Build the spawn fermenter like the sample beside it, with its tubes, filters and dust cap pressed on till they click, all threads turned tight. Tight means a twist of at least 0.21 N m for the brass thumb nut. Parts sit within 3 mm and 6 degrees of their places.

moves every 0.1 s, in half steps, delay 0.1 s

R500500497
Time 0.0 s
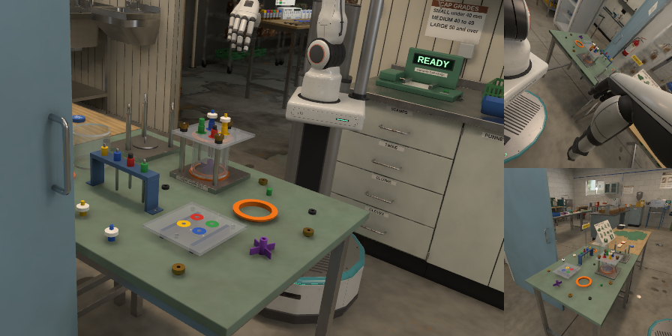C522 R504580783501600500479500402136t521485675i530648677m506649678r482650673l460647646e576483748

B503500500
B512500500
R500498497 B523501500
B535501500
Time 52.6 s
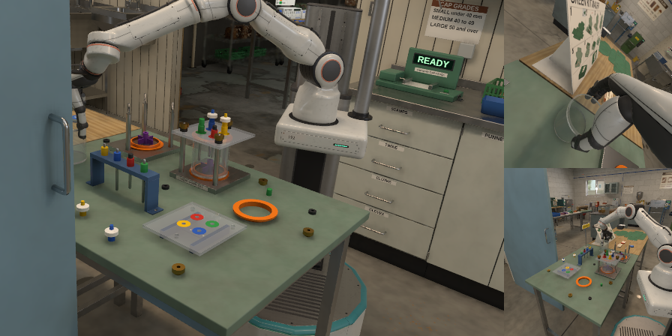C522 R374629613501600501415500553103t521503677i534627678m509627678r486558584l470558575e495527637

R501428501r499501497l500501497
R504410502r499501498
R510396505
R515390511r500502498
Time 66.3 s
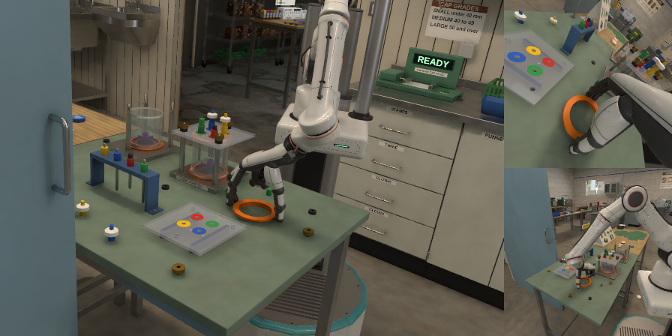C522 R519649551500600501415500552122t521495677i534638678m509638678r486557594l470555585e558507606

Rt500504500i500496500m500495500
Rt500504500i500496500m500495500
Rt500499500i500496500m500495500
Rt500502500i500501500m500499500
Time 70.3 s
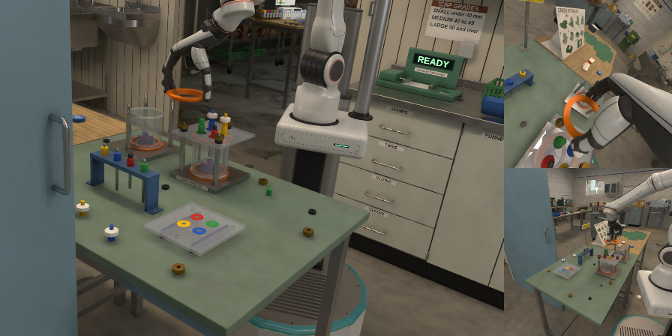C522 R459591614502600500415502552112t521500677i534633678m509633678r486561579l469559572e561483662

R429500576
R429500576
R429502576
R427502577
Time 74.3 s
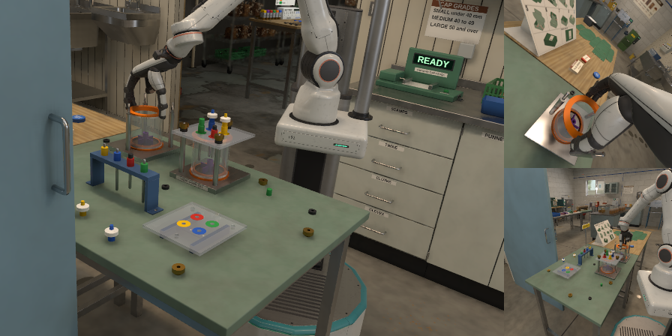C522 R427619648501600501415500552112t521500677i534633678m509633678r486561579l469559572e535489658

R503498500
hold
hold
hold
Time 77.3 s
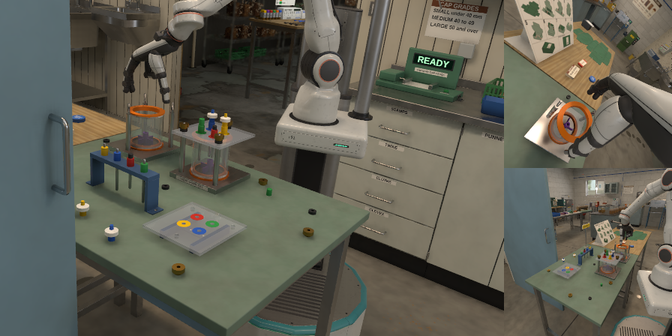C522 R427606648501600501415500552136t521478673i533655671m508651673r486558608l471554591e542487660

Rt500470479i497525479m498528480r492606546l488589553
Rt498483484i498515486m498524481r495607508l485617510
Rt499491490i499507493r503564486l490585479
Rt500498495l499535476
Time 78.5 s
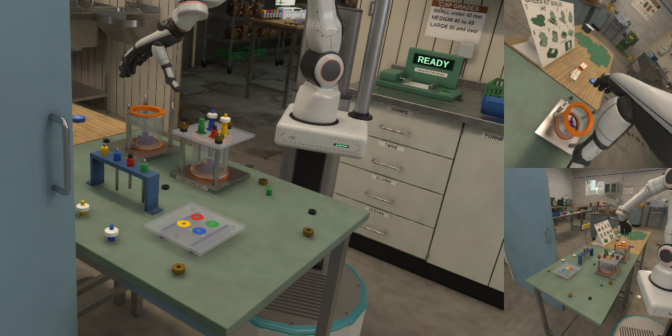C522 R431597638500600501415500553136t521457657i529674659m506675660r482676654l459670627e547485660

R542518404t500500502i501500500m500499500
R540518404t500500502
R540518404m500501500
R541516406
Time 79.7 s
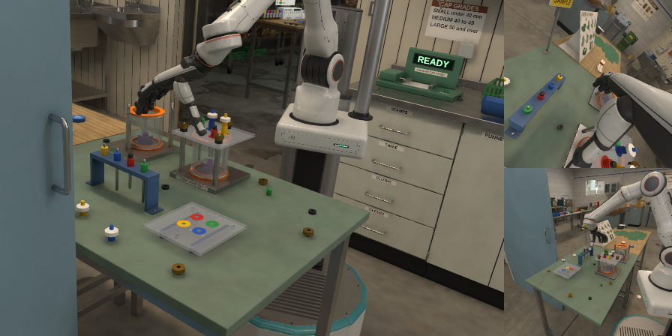C522 R458609573500600502416498555136t521458659i530674659m506674660r482675654l459670627e541494632

R540516404496502498500
R541516406
R541516406499500499500
R539516407
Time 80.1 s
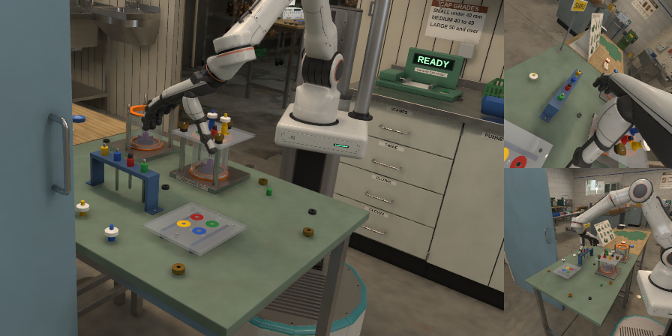C522 R467612552500600502417499556136t521458659i530674659m506674660r482675654l459670627e540502619

R538516405
R538516405
R539516407497500500500
R538526411
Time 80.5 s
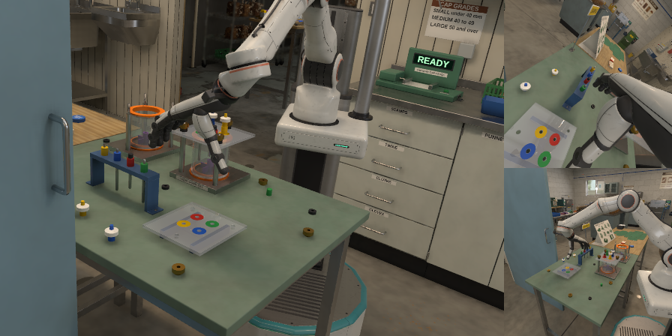C522 R475616531500600503417498556136t521458659i530674659m506674660r482675654l459670627e541513605

R535542417
R529562430
R519582453496500498500
R510586475
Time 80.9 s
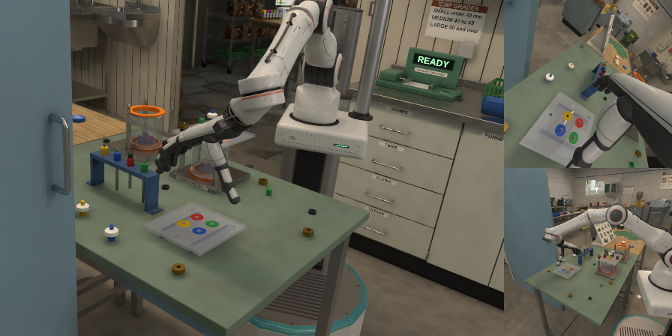C522 R482627517500600503417498556136t521458659i530674659m506674660r482675654l459670627e542525595

R502580490497500500500
R500554500
R497522503
hold
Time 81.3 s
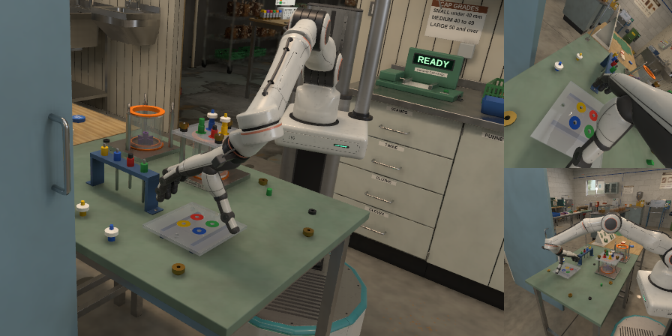C522 R482642514500600502417499556136t521458659i530674659m506674660r482675654l459670627e541536589

hold
hold
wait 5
R501498504
hold
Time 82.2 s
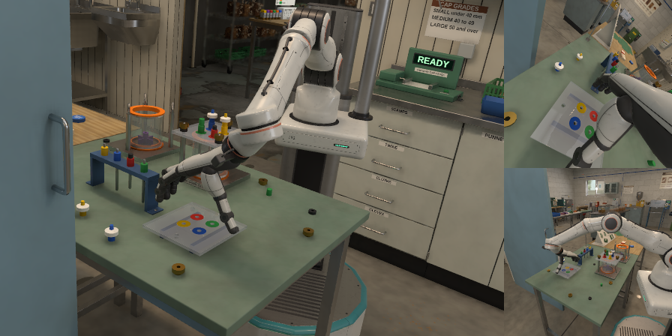C522 R482641515500600501417499556136t521458659i530674659m506674660r482675654l459670627e541535590

R500498503
hold
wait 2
R501502501
R501508501
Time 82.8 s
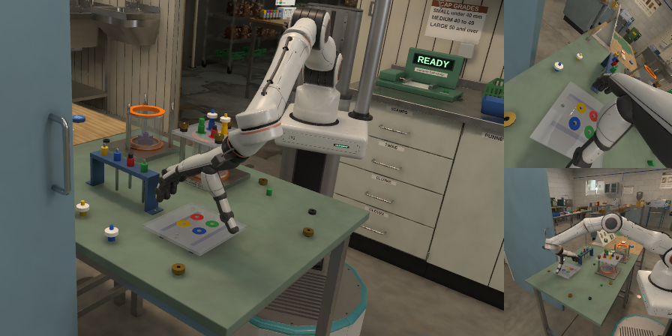C522 R482641515500600501417499556136t521458659i530674659m506674660r482675654l459670627e541535590

R500510500
R500508500
R501508501
R501508501499500499500
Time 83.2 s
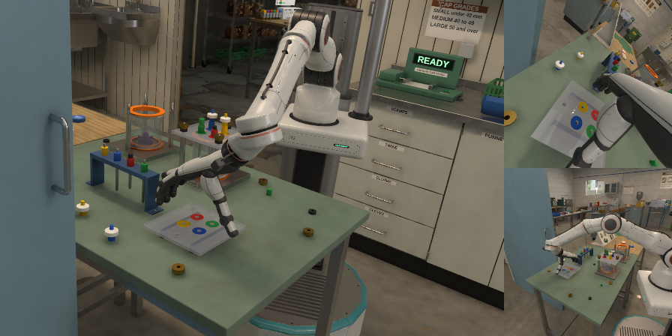C522 R482644514500600501417499556136t521458659i530674659m506674660r482675654l459670627e541536589

R501508501
R500508503
R500510503
R500510503
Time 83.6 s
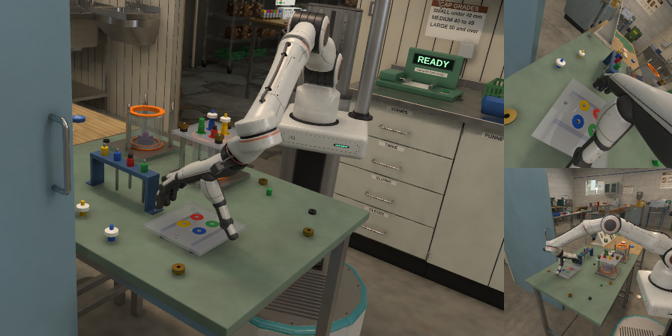C522 R482646514501600501417500556136t521458659i530674659m506674660r482675654l459670627e541537589

R501508501
R501508501
R501508501
R500508503
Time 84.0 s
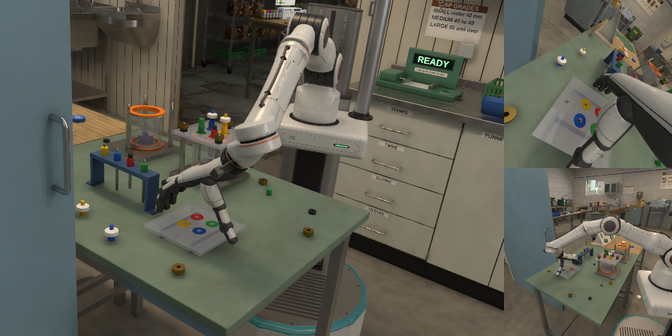C522 R482649514501600501417500556136t521458659i530674659m506674660r482675654l459670627e541538588

hold
hold
hold
Rt500503502i499497502m500497502r500497503l500501500
Rt500506504i499495505m500495505r500495504l501499502
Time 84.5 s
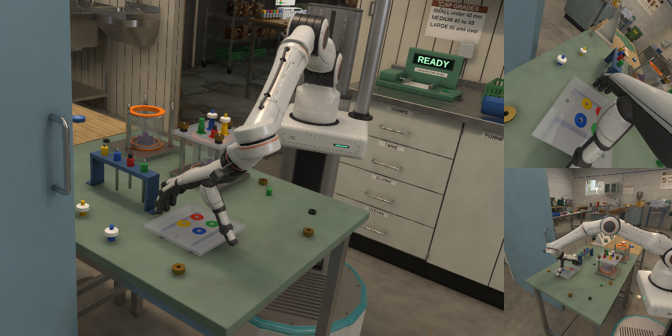C522 R482649515501600501417500556136t521458659i530674659m506674660r482675654l459670627e541539588

Rr500495504
Ri500495504m500495504r500495504l501496504
Ri500494504m500494504r500496504l501494506
Rt500501500i500494504m500495504r500496504l500493506
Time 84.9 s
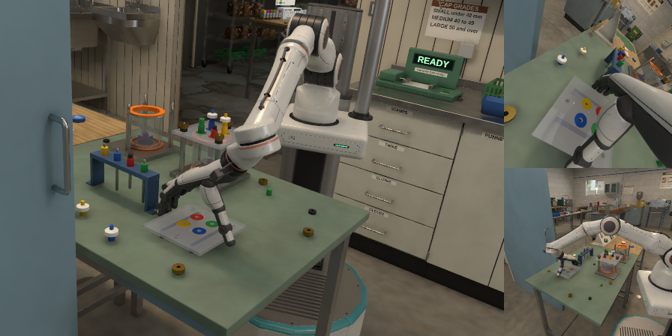C522 R482649515501600501417500556136t522464663i530666665m506667666r482668660l460665632e541539588

Rt500495497i500496504m500495504r500495504l500494505
Ri500498502m500495504r500495504l500494505
Ri500501499m500495504r500495504l499494504
Rt500502501i500497501m500500499r500494504l499498501
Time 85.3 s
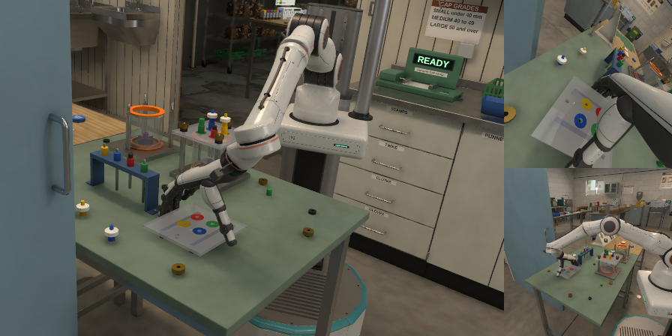C522 R482649515501600501417500556136t521459660i529663668m506661671r483662666l460654641e541539588

Rt500508505i500494503m500499499
Rt500515508i500490504m500497499l500502499
Rt500519508i500488504m500495501r500496501
Rm500495501r500495502
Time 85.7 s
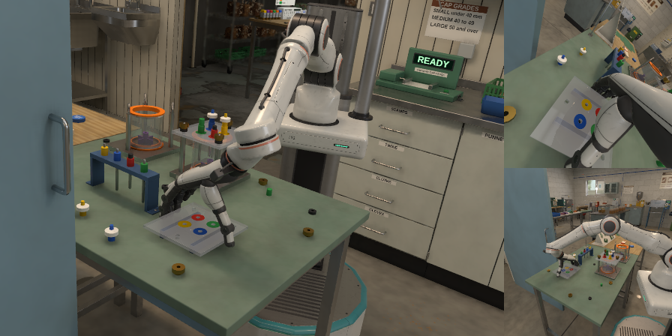C522 R482649514501600501417500556136t523467666i529661669m506661670r482660667l460655641e541539588

Rt499519505i500482507m500489504r500493502l500495503
Rt497517505i500481508
Ri500480508
Rt494516504
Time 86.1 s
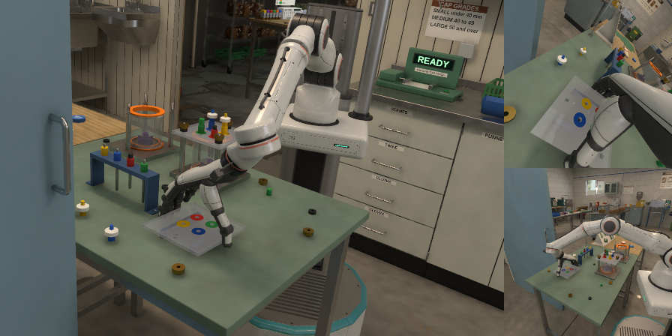C522 R482649515500600501417500556136t524469667i529663669m505661671r482660667l460650644e541539588

hold
hold
hold
R501480501t494515504r501492502
R501458501
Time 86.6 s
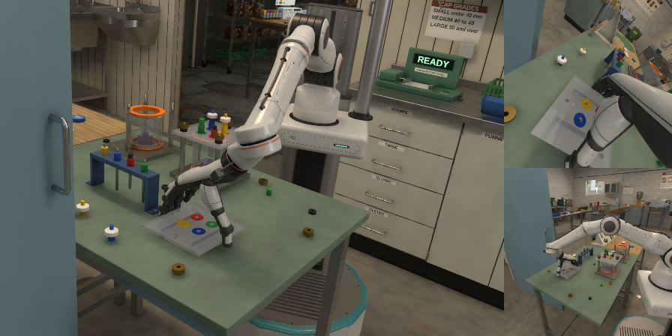C522 R482648515500600501417500556136t523469667i530662669m505661672r482660667l460650644e541538588

R499432501
R497414506
R492402515t494514504m501488503
R487402531
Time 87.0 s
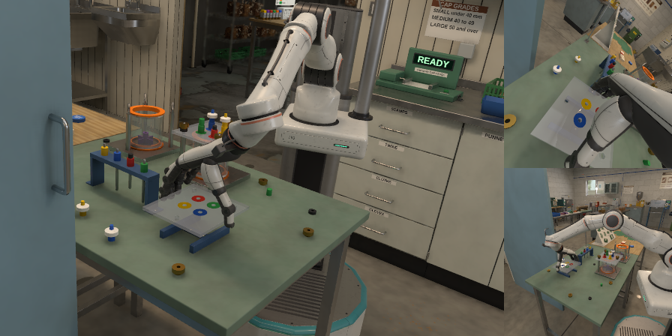C522 R482632516501600501417500556136t523469667i530662670m505661672r483660667l460650644e542529593

R476414554
R468432575
R462450589t494514504m501489503
R460462596
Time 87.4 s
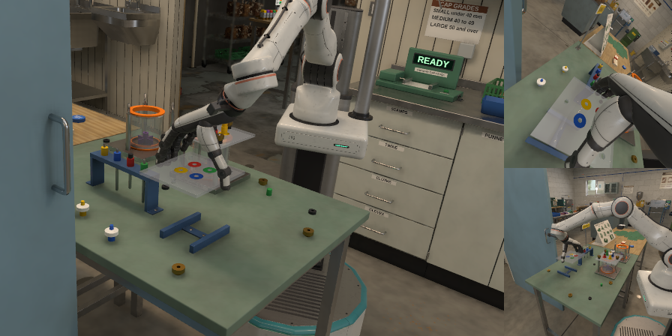C522 R475617530501600500417501556136t522469667i530662670m506660672r483660667l460650644e541513605

R460472596
R459474597t495513503r501491503
R459474597
R457472599
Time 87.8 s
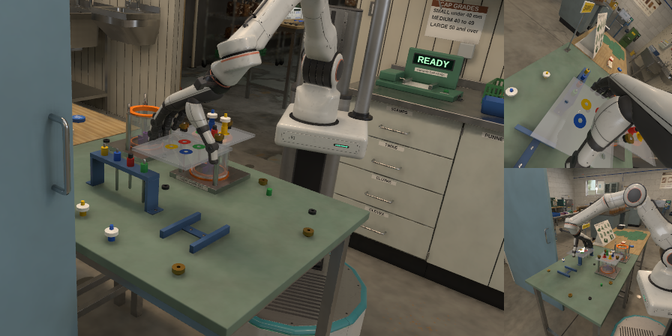C522 R467612548501600500417501556136t521469667i530662670m506660672r483660667l460650644e540504616

R457472599
R459472597
R460472596
R459472597t496511503i499479507r500490503
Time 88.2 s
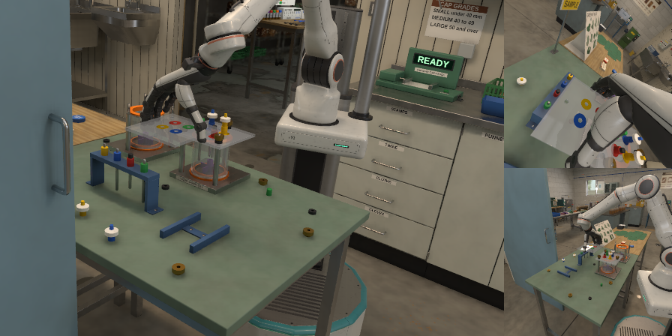C522 R457606572502600500417501556136t521469667i530662670m506660672r483660667l460650644e541494632

R459472600
R459472597
R460472596
R460472596
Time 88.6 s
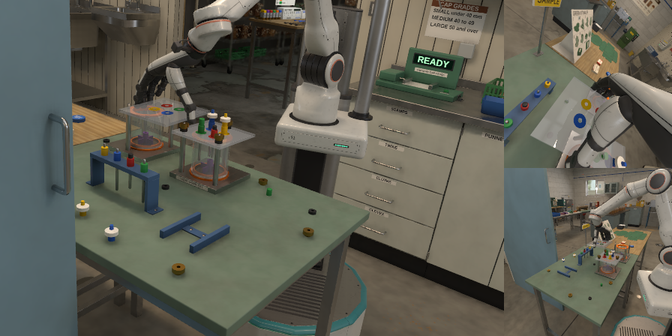C522 R448601593502600500417502556136t522468667i530661670m506660672r483659667l460650644e543489644

R459472597503502503500
R459472597t496512503r500489504
R460472596501502501500
R459472594
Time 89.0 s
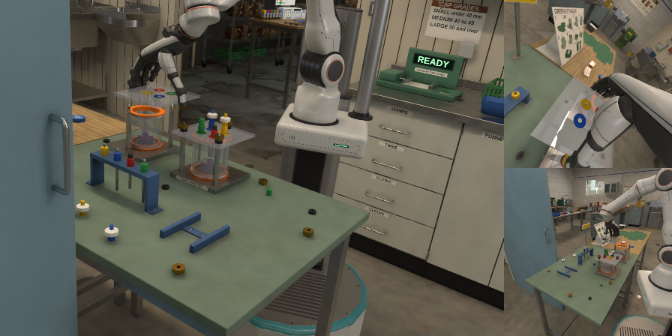C522 R439595614501600500418501557136t522468667i530661670m506660672r483659668l460650644e546487653

R459472597m500490502r501488504
R460474596
R460486596
R459504592r501487504
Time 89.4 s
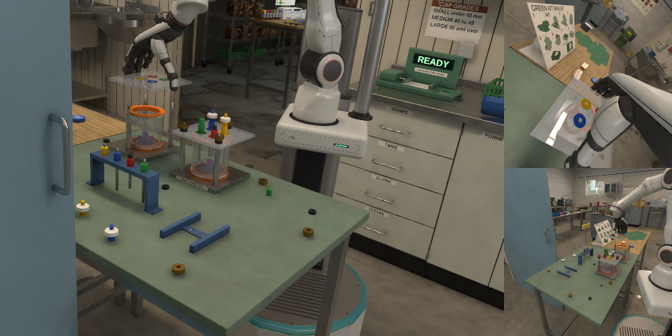C522 R431591632502600500418501557136t522468667i530661670m506660672r483659668l460650644e547486657

R469540572
R478570550
R490582525
R498570507
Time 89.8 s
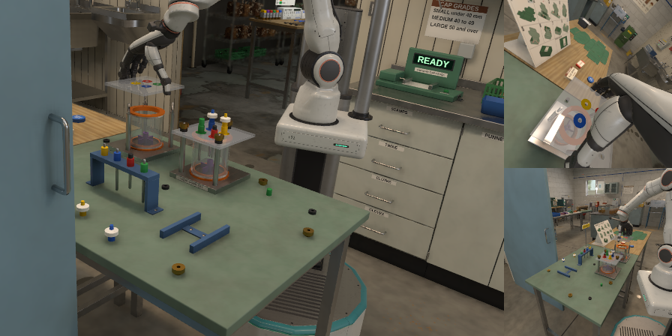C522 R424604647502600500418502557136t523468667i530661670m506660672r483659668l460650644e539487659

R503538497
R503510494501502501500
hold
hold
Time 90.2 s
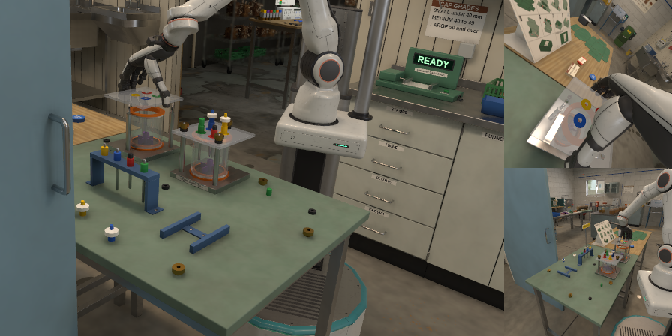C522 R424610647501600501418501558136t523468667i530661670m506660672r483659668l460650644e537488658

hold
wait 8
R504498499499498501500t494512503i500478507m501490502r501486504
R507500502498496504500
R506502503497498506500
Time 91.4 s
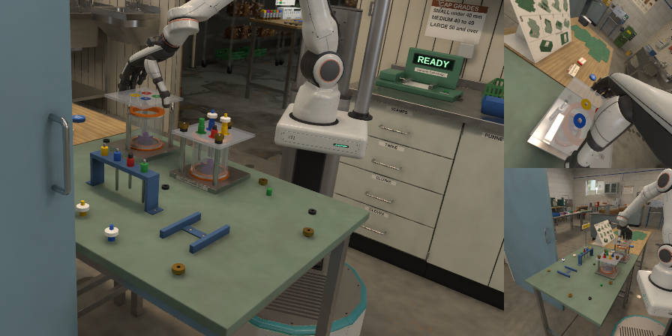C522 R425610646500600500417500556136t523468667i530661670m506660672r483659668l460650644e538488658

R504504502
R503502500
R503502500
R503502500
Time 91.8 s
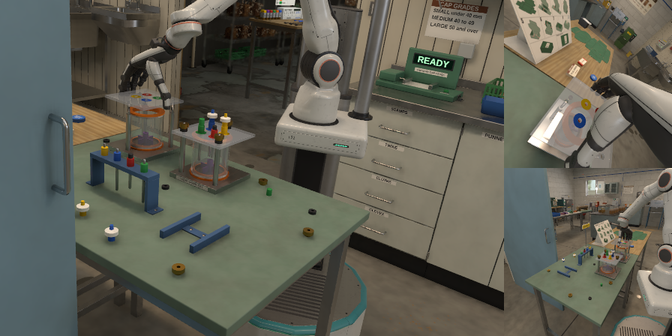C522 R425611647498600499417499556136t523468667i530661670m506660672r483659668l460650644e538488658

R501502499
R501502499
R503506500
R503508500
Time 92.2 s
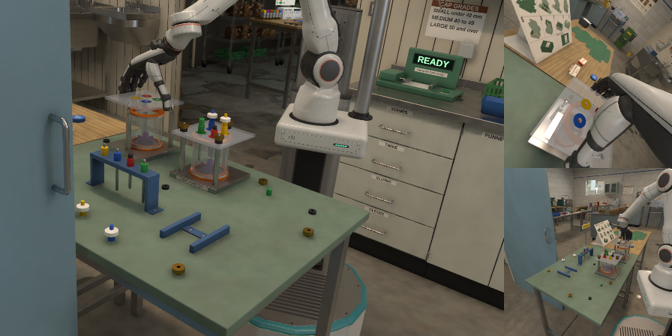C522 R425613647499600499417499556136t523468667i530661670m506660672r483659668l460650644e537488658

R503508500
R503508500
R503508500
R503508500
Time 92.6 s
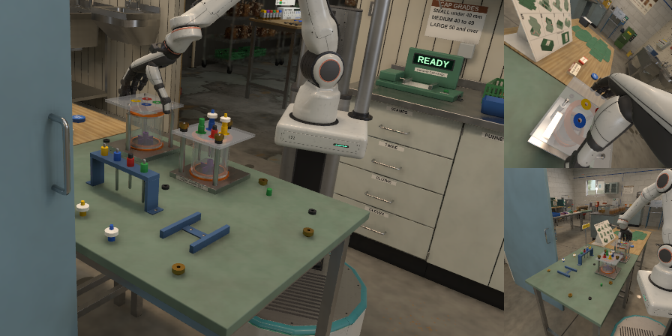C522 R425615647499600499417500556136t523468667i530661670m506660672r483659668l460650644e536489658

R501508499
R501508499
R503508500
R503508500
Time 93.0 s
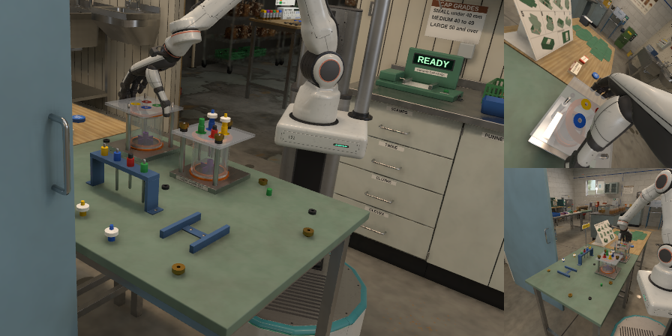C522 R425618647499600499417500556136t523468667i530661670m506660672r483659668l460650644e534489657

R503510500
R503496500
hold
hold
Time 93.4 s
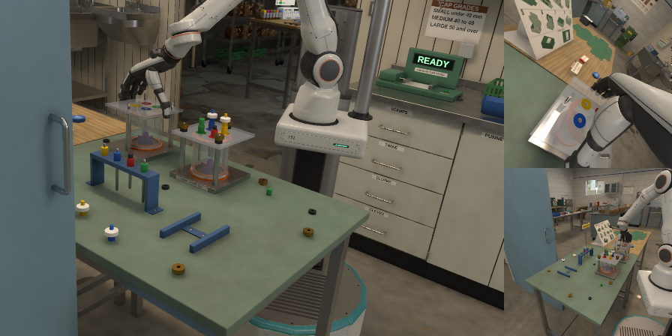C522 R425618647499600499417500556136t523468667i530661670m506660672r483659668l460650644e534490657

hold
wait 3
R503500500
R503502500
R503504500
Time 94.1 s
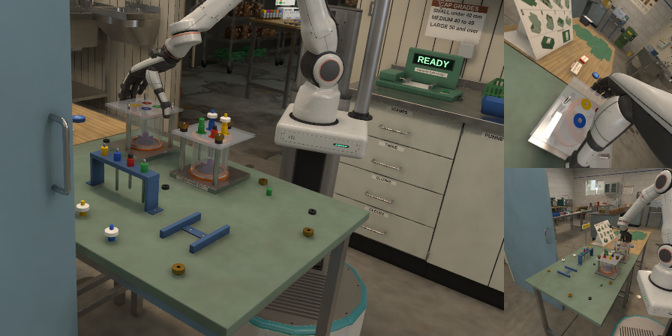C522 R425618647499600499417500556136t523468667i530661670m506660672r483659669l460650644e534490657

R503506500
Rt493513503i500477508m501491502r501487504
R501504499
R501498499
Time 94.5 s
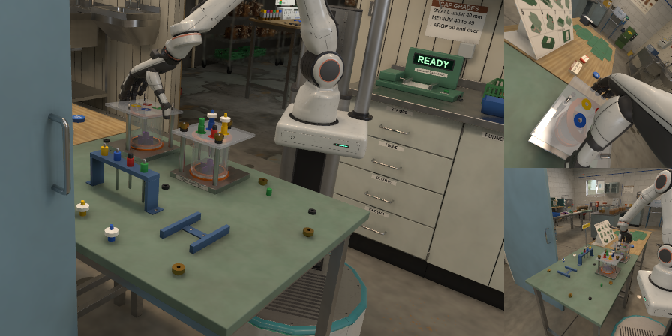C522 R425619647498600498417500556136t522468667i530662670m506660672r483659669l460650644e534490657

hold
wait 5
R503502500
R503504500
R503506500
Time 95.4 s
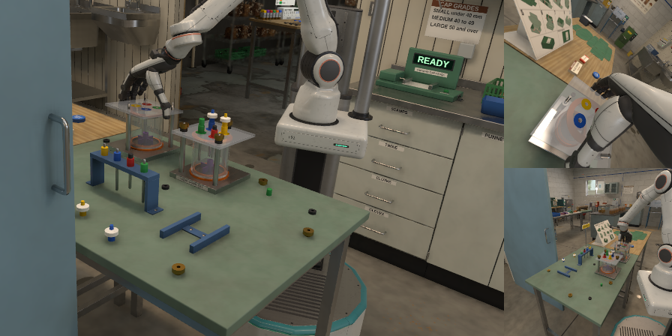C522 R425619647498600498417499556136t522468667i530662670m506660672r483659669l460650644e534490657

hold
R503508500
hold
R501498499500500500500
R501498499501500499500
Rt495513503i500475507r501486504
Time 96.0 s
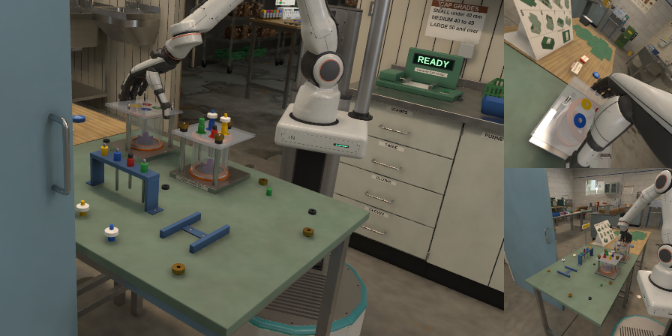C522 R425619647498600497417500556136t522468667i530662670m506660672r483659669l460650644e534490657

hold
Ri500477507
hold
R503498500
R503500500503500500500
R503502500
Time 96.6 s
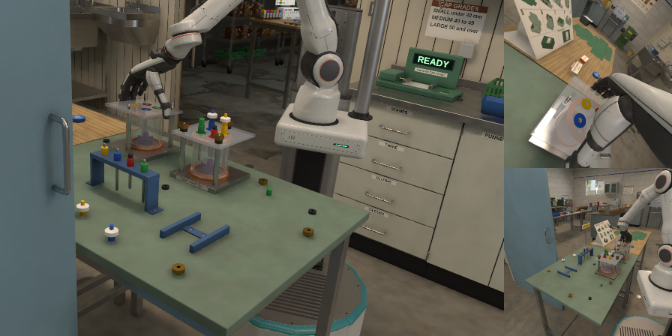C522 R425619647498600498417499556136t523468667i530661670m506660672r483659669l460650644e534490657

R501504499
hold
R503506500
R503508500
hold
R503510500
hold
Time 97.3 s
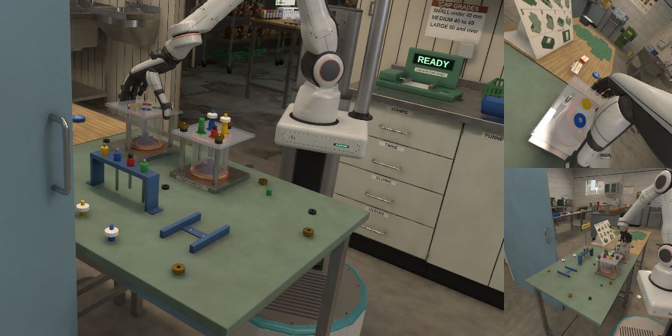C522 R425619647498600498417500556136t523468667i530661670m506660672r483659669l460650644e533490657

R501498499500500500500
hold
R501498499503500500500
hold
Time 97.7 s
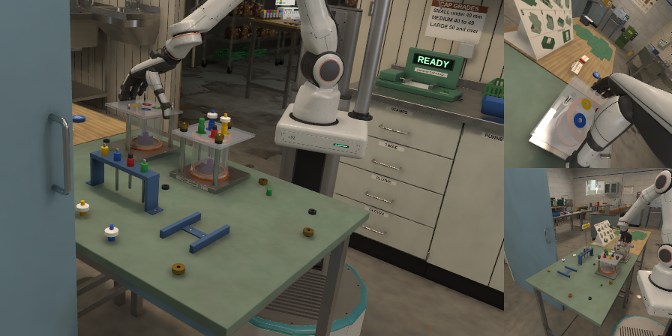C522 R425619647498600498417500556136t523468667i530661670m506660672r483659669l460650644e534490657

hold
hold
R503482500
R503464500
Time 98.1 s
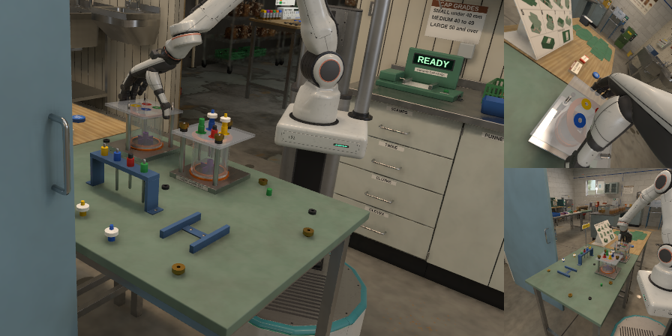C522 R425618647498600499417499556136t523469667i530661670m506660672r483659669l460650644e534490657

R503452500
R503456500
R503470500i500476508
hold
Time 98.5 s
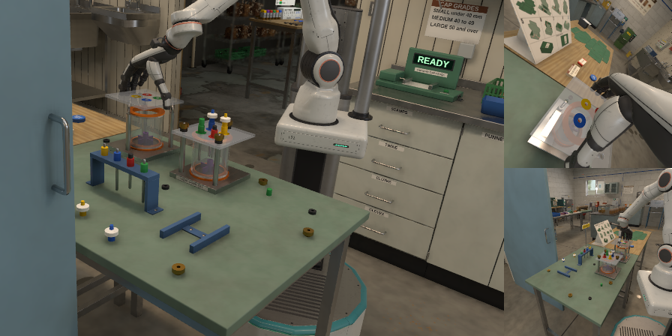C522 R425610647498600499417499556136t523468667i530661670m506660672r483659669l460650644e539488658

hold
R500498500
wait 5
R501498501
R501498504
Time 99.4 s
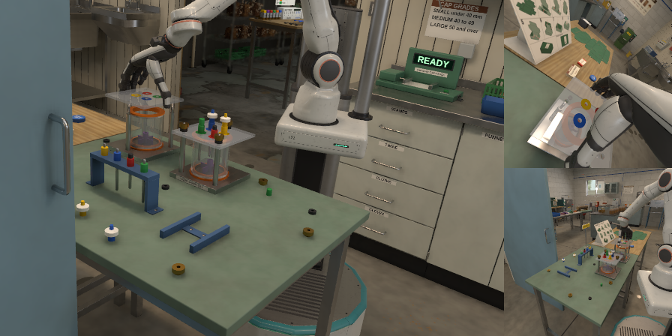C522 R425610647498600499417499556136t523468667i530661670m506660672r483659669l460650644e539488658

R501500504
R501502501
R503504500
R503502500
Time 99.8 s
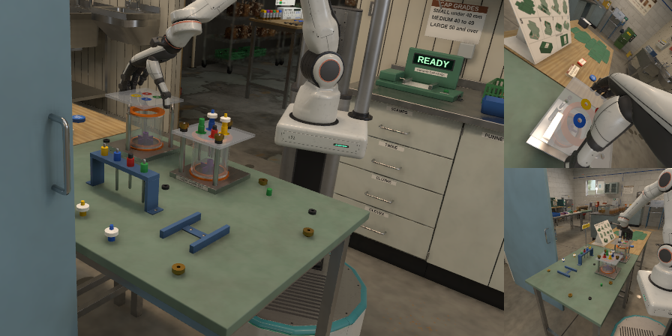C522 R425610647498600499417499556136t523468667i530661670m506660672r483659669l460650644e538488658

R503500500
R501502499
R501504499
R503506500
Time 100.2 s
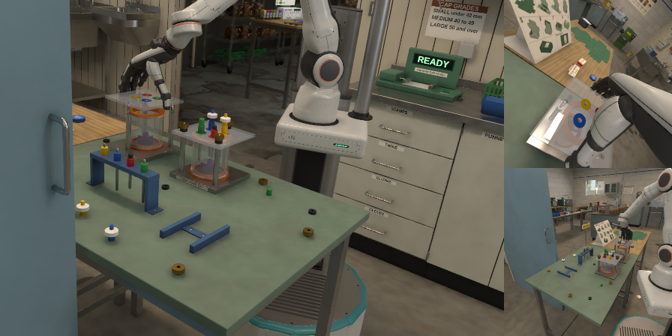C522 R425612647498600499417499556136t523468667i530661670m507660672r483659669l460650644e537488658

R503508500
R503510500
R503508500
R501508501
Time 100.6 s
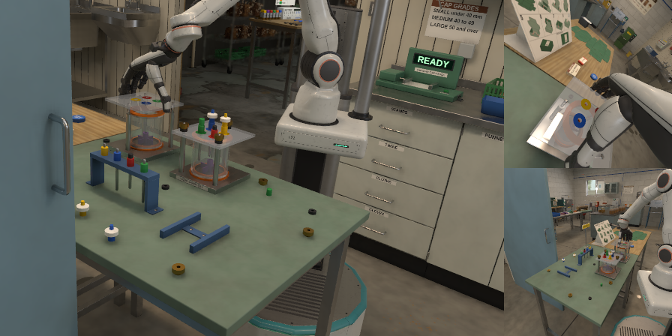C522 R425614647499600499417499556136t523468667i531661670m507660672r483659669l460650644e536489658

R501508501
R503508500
R503508500
R503508500
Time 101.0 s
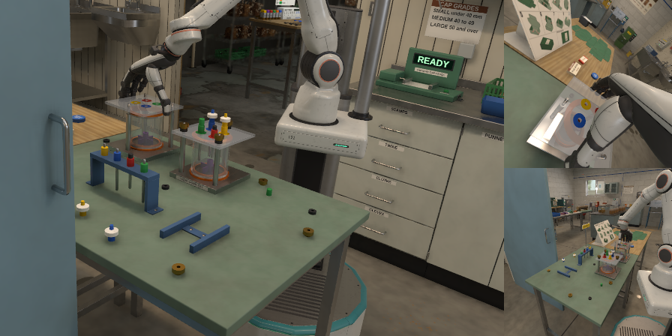C522 R425616647499600499417499556136t523468667i531661670m507660672r483659669l460650644e535489657

R503508500
R503508500
R503496500
hold
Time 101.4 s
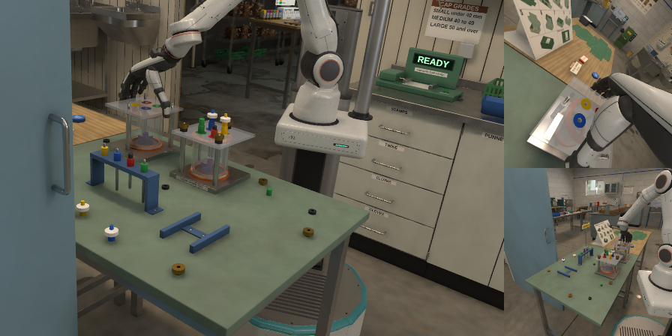C522 R425618647499600499417500556136t523468667i531661670m507660672r483659669l460650644e534489657

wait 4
R501498501
R501500501
R503504500
R503506500
